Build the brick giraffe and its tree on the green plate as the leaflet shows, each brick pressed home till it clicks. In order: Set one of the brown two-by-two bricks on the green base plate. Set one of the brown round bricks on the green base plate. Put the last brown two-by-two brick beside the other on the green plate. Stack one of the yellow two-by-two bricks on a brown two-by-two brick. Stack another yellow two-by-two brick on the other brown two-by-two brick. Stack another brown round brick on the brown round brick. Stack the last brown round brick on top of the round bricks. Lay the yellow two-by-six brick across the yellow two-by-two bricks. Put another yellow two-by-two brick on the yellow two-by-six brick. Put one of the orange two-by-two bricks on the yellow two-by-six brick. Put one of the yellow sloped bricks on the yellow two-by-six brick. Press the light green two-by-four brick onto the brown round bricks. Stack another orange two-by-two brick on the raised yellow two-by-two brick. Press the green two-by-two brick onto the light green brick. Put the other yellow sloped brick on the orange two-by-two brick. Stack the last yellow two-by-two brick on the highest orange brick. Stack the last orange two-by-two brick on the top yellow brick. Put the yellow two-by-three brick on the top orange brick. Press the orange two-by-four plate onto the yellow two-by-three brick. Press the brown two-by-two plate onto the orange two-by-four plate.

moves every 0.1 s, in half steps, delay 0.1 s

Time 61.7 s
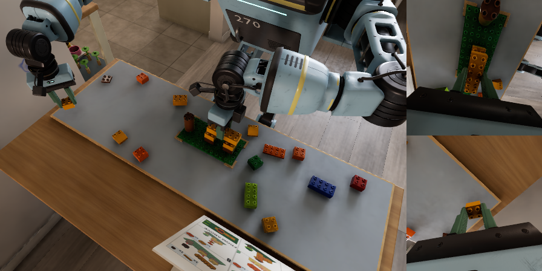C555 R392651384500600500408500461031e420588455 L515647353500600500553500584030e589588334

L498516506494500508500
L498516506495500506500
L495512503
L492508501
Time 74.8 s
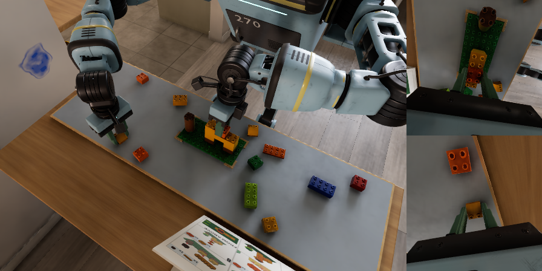C555 R436660357500600500434500425031e431592433 L513645354493600498554505584030e591587334

L497508500501500496500
L498516499502500491500
L500524500502500488500
L500524500
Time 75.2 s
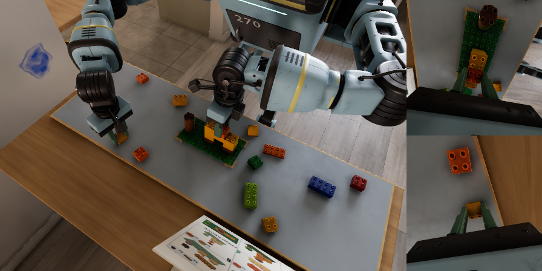C555 R436660357500600500434499425031e431592433 L513646354498600499554502584030e589587334

R500500497 L500522500501500498500
R500488497
R498474499
R497462497e499474502
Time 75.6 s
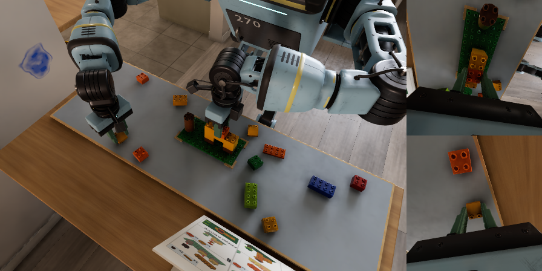C555 R436658357500600500434499425031e431592433 L513646354500600499554501584030e587587334

R498458499
R498472499
hold
hold
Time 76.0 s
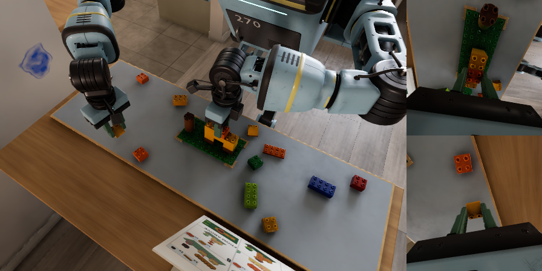C555 R436651358500600500434499425031e431587434 L513646354500600499554501584030e587587334

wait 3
R498502496
hold
hold
R498502499
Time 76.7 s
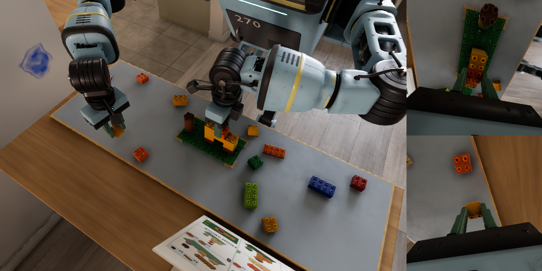C555 R436652357500600500434499425031e431588434 L513646354500600499554501584030e587587334

hold
L500520500
L500512500
L500502500503500500510
L500500500
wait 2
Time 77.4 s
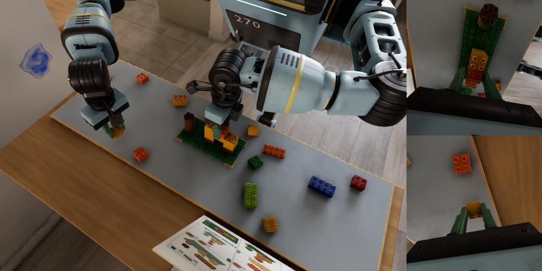C555 R436652357500600500434500425031e431588434 L513646354500600500554500584040e587588334

R503500500 L500496500
R513496498 L500484500
R529490496500496500500 L504472495500498500540
R549484494501494498500 L514466478500492500500e521476497
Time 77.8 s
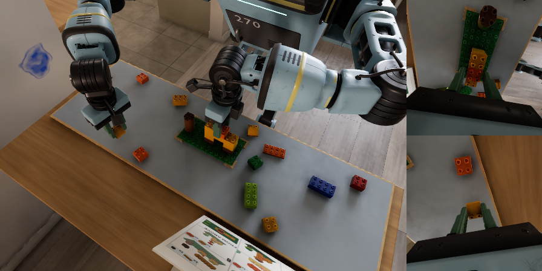C555 R438651357500600500435500424031e431587433 L513644354500600500553500585040e588587334

R563482493501496498500 L527468455500486500500
R579476491500496500500 L543476434500486500500
R591472488500494500500e522478477 L553486419500486500500
R600470487e530476468 L556496412500484500500
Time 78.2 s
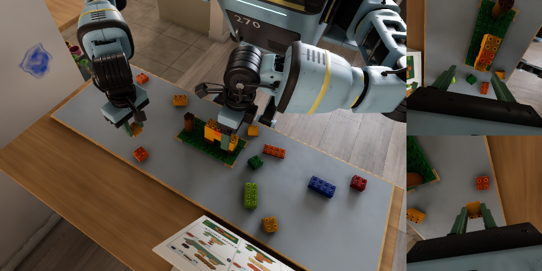C555 R454646355500600500438500422031e434585430 L520638343500600500545500589080e595583333

R603470487500496500500e534478466 L558502410498484499500
R603472487500494500500e538486461 L558506410498486499500
R603472487e544484461 L558508410500486500500e550506500
R604474488501496498500e546484461 L557512414500484500500e544506503
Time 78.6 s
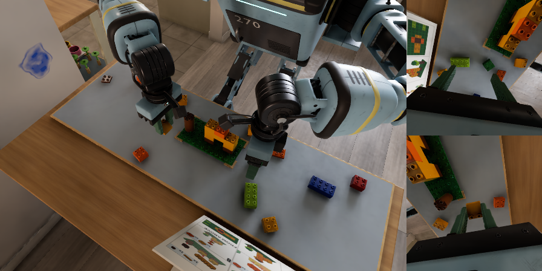C555 R476640353500600500441500419031e441580423 L533638323500600500534500594080e608584333

R605472487500494497500e555482460 L552510420500484500500e530502502
R604478488500494500500 L541514436500486500500
R603480487500496500500 L531514448497486500500
R600484487500496500500 L523514464498486499500
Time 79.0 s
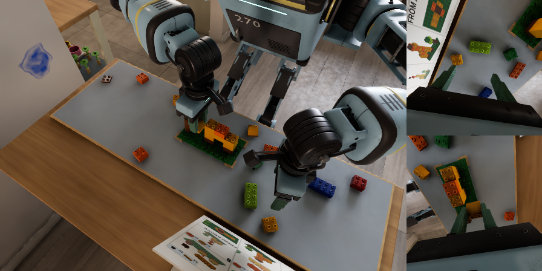C555 R500634350500600500444500417031e453577414 L544641307500600500523500597080e616585333

R593490489500494500500e563490469 L517510477500486500500
R576502491498494499500 L506506490
R556512492498496499500 L501502498
R531522497
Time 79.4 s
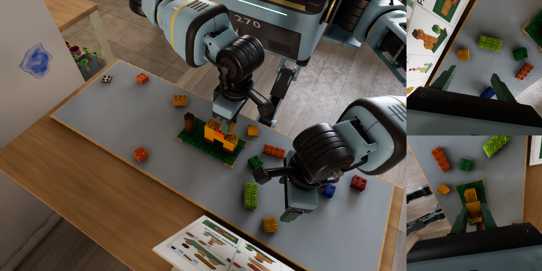C555 R519633348500600500447500415031e467576407 L547643302500600500516500599080e617587333

R510522498500498500500
R502514501
L500500500500498500500
hold
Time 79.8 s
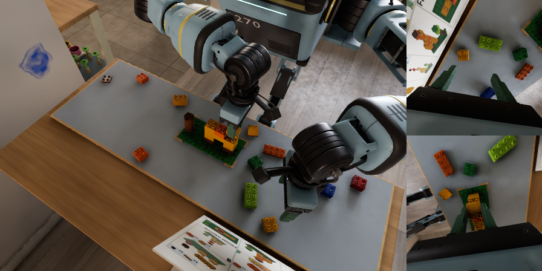C555 R521637348500600500448500415031e470578405 L547643302500600500516500599080e618587333

R498500499
hold
hold
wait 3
R503516503499500504500
